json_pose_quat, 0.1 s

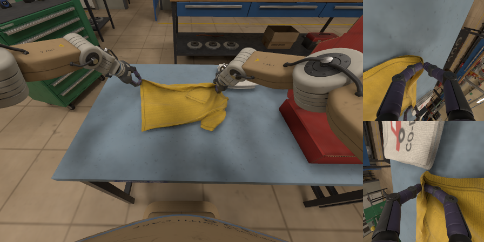R 699 -183 28, 68 -1 -73, -73 -7 -68, 0, tips 0 -10 144, 0 7 143. L 693 211 66, 61 -24 -75, 79 15 59, 0, tips 0 7 147, 0 -8 148. Base. Head 0 52. Camera 106 0 485, 61 0 -79, 0 -100 0
{"right": {"position": [0.699, -0.183, 0.028], "rotation": [0.248, -0.679, 0.637, -0.269], "gripper": 0.000, "thumb": [0.000, -0.010, 0.144], "index": [0.000, 0.007, 0.143]}, "left": {"position": [0.693, 0.211, 0.066], "rotation": [0.329, 0.637, 0.685, 0.128], "gripper": 0.000, "thumb": [0.000, 0.007, 0.147], "index": [0.000, -0.008, 0.148]}, "base": [0.000, 0.000, 0.000], "head": [-0.001, 0.907]}

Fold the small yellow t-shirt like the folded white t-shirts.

{"right": {"thumb": [0.000, 0.009, 0.134], "index": [0.000, -0.020, 0.128]}, "left": {"position": [0.685, 0.211, 0.073], "rotation": [0.316, 0.636, 0.695, 0.112], "thumb": [0.000, -0.020, 0.130], "index": [0.000, 0.031, 0.122]}}
